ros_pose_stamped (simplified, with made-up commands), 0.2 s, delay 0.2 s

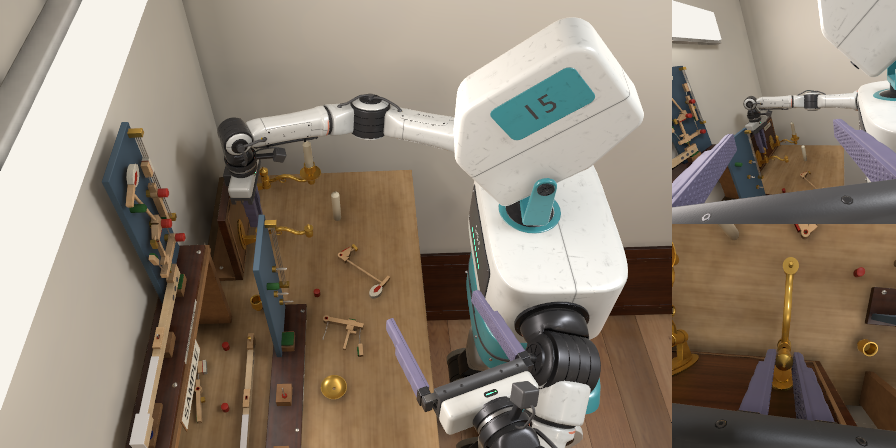R 609 -265 142, -1 0 -100, 6 100 0, 22. L 245 212 466, 36 -93 -7, -93 -36 -5, 128. Base. Camera 338 705 1275, 5 -64 -77, -100 -1 -6
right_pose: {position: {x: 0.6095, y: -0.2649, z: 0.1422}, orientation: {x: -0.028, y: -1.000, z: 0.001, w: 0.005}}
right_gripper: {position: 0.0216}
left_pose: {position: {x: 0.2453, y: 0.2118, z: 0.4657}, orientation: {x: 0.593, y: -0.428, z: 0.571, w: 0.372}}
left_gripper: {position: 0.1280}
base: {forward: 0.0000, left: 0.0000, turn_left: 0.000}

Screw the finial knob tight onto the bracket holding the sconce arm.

right_pose: {position: {x: 0.6098, y: -0.2648, z: 0.1264}, orientation: {x: -0.029, y: -1.000, z: 0.001, w: 0.005}}
right_gripper: {position: 0.0000}
left_pose: {position: {x: 0.2454, y: 0.2118, z: 0.4657}, orientation: {x: 0.594, y: -0.427, z: 0.572, w: 0.371}}
